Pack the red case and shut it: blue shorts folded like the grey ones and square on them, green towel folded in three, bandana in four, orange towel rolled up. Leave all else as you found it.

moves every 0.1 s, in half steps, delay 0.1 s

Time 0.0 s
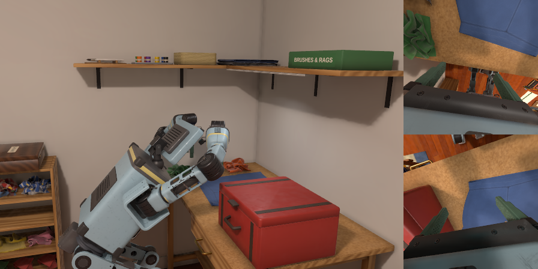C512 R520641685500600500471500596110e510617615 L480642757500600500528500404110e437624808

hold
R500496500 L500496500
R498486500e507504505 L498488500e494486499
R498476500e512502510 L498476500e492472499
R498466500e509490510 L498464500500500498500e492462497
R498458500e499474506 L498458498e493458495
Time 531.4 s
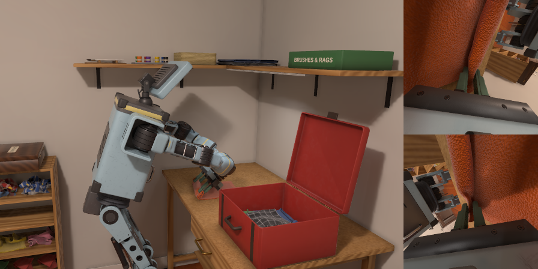C512 R498688717427565479563576518016e500619669 L491688761427565478438424482017e467611791

R506502499505500483500 L504500501507500483500
R504502501505500483504 L504500501505500483504
R504500501505500483500 L504500501505500483500
R504500503505500483504 L506500503505498483505
R506500501505500483500 L504500503505500483500
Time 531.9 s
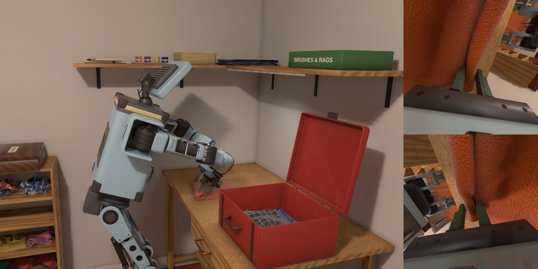C512 R499689717439577482574564522029e507614660 L492688762438577483426436479029e464607798

R504500501505500485500 L504500501505500483500e491478519
R502500500504500490500
hold
R502500500
hold
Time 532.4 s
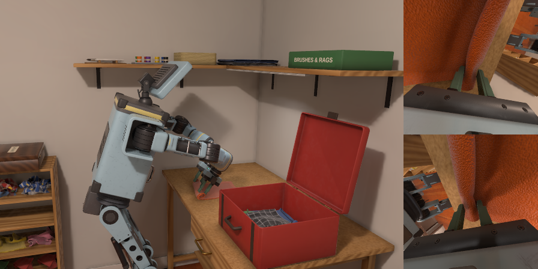C512 R499689717446583484580556524029e510612657 L492688762446583484421444477029e463604800

R502500500500500500503 L502500500500500498503
R506498501501500496500 L506500501501500494500
R508498503501500492500 L510500504501500492500
R511498504502500490500 L511498504502500490500
R512500502504500490505 L512498502502500490505
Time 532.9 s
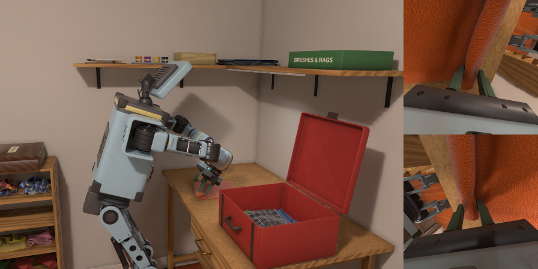C512 R501688717450585485582553524032e510610657 L494688762450585485418447476032e462603801

R512498502504500490500 L511500504504500490500
R510498504504500490503 L511500504504500490503
R511498504504500490500 L510500504504500490500
R511498504502500490500 L510500502502500490500
L506500501501500494500
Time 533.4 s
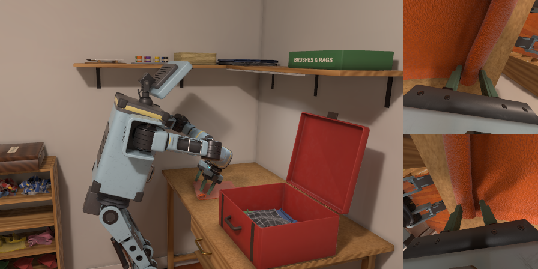C512 R504688718458590488586544526040e512608656 L497688763458590488414456475040e461601802

hold
L500500500
hold
R500498500500500498504
R498498498503500492500
R498496498505500485509
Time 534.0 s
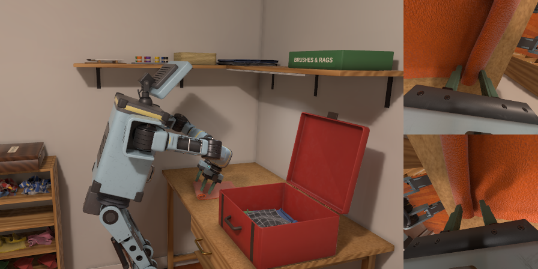C512 R504687718460591488587541526044e512606655 L497688763459591488413458475040e461601803

R496494499505500483500
R496494499505500483505
R498494500505500483500
R496494499505500483504
R496492499505500483500
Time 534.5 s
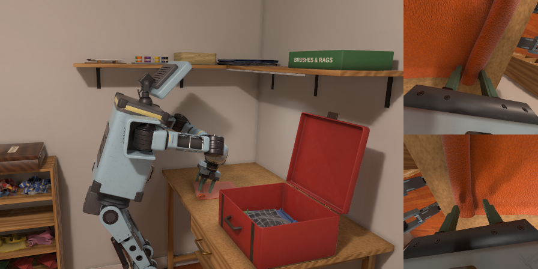C512 R503686718476597493593525528058e515600651 L497688763459591488413458475040e461601803

R496494499505500483503e504470499
R496496497505500481500
R494500497506500479503
R494502499506500479500 L500500500
R494500499506500479500
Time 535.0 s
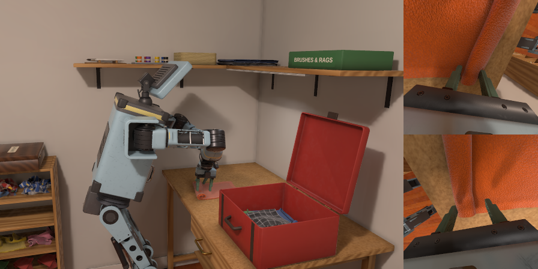C512 R502685718494600498596506528064e516593651 L497688763459591488413458475040e461601803

R494500499506500479500
R494500499506500477505
R494500499506500477500
R494500499506500479500
R494500499506500479500
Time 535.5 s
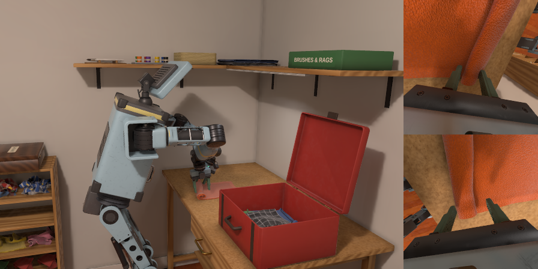C512 R500685717515599504595484528069e515589654 L497688763459591488413458475040e461601803

R494500497506500477500
R494500499508500477500
R496504499506500477500
R496506499506500477500
R496506499506500477497
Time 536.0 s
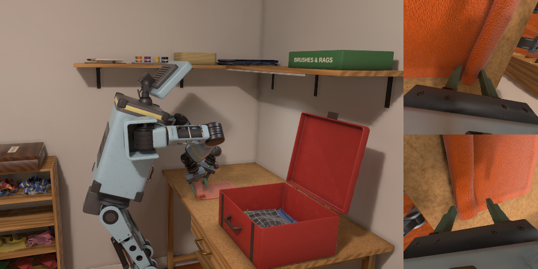C512 R499686717536593510589462526069e513589659 L497688763459591488413458475040e461601803

R496506497506500477500
R496506499506500479496
R498506500504500489500
R500504500501500496496
R502506498500500500500
